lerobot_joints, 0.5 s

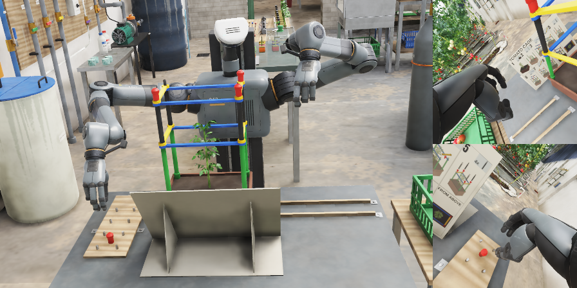R joints 49 97 -52 112 78 -46 33, 606 -385 164, 4 1 -100, 100 8 5, 38, tips 16 20 124, 26 74 124, 6 74 125, -13 40 66. L joints 126 111 -83 134 108 -80 42, 439 248 400, 0 1 -100, -98 18 0, 14, tips 17 -25 107, 26 -68 109, 6 -43 75, -13 -40 67. Torso joints 457. Base. Camera 1858 151 910, -91 -12 -40, -9 99 -8
{"right_j1.pos": 48.9, "right_j2.pos": 97.1, "right_j3.pos": -51.7, "right_j4.pos": 111.8, "right_j5.pos": 77.9, "right_j6.pos": -46.4, "right_j7.pos": 33.2, "right_grip.pos": 39, "right_thumb_x.pos": 16.4, "right_thumb_y.pos": 19.6, "right_thumb_z.pos": 123.5, "right_index_x.pos": 26.0, "right_index_y.pos": 73.7, "right_index_z.pos": 124.3, "right_middle_x.pos": 5.6, "right_middle_y.pos": 73.7, "right_middle_z.pos": 124.6, "right_ring_x.pos": -13.1, "right_ring_y.pos": 40.1, "right_ring_z.pos": 66.5, "left_j1.pos": 125.9, "left_j2.pos": 110.7, "left_j3.pos": -82.6, "left_j4.pos": 133.8, "left_j5.pos": 108.1, "left_j6.pos": -80.3, "left_j7.pos": 41.7, "left_grip.pos": 15, "left_thumb_x.pos": 17.3, "left_thumb_y.pos": -25.0, "left_thumb_z.pos": 107.3, "left_index_x.pos": 25.9, "left_index_y.pos": -67.7, "left_index_z.pos": 109.3, "left_middle_x.pos": 5.6, "left_middle_y.pos": -43.5, "left_middle_z.pos": 74.8, "left_ring_x.pos": -13.1, "left_ring_y.pos": -40.4, "left_ring_z.pos": 66.8, "t1.pos": 456.6, "forward.pos": 0.0, "left.pos": 0.0, "turn_left.pos": 0.0}

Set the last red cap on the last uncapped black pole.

{"right_j1.pos": 42.8, "right_j2.pos": 92.3, "right_j3.pos": -58.7, "right_j4.pos": 110.7, "right_j5.pos": 60.7, "right_j6.pos": -38.0, "right_j7.pos": 45.5, "right_grip.pos": 39, "right_thumb_x.pos": 16.5, "right_thumb_y.pos": 20.3, "right_thumb_z.pos": 123.8, "right_index_x.pos": 25.8, "right_index_y.pos": 73.8, "right_index_z.pos": 124.3, "right_middle_x.pos": 5.6, "right_middle_y.pos": 73.6, "right_middle_z.pos": 124.4, "right_ring_x.pos": -13.4, "right_ring_y.pos": 40.1, "right_ring_z.pos": 66.4, "left_j1.pos": 126.0, "left_j2.pos": 110.6, "left_j3.pos": -82.5, "left_j4.pos": 133.6, "left_j5.pos": 108.2, "left_j6.pos": -80.5, "left_j7.pos": 41.7, "left_grip.pos": 15, "left_thumb_x.pos": 17.2, "left_thumb_y.pos": -25.0, "left_thumb_z.pos": 107.3, "left_index_x.pos": 26.0, "left_index_y.pos": -67.8, "left_index_z.pos": 109.3, "left_middle_x.pos": 5.6, "left_middle_y.pos": -43.5, "left_middle_z.pos": 74.2, "left_ring_x.pos": -13.1, "left_ring_y.pos": -40.4, "left_ring_z.pos": 66.9, "t1.pos": 455.0, "forward.pos": 0.1, "left.pos": 0.0, "turn_left.pos": 0.0}
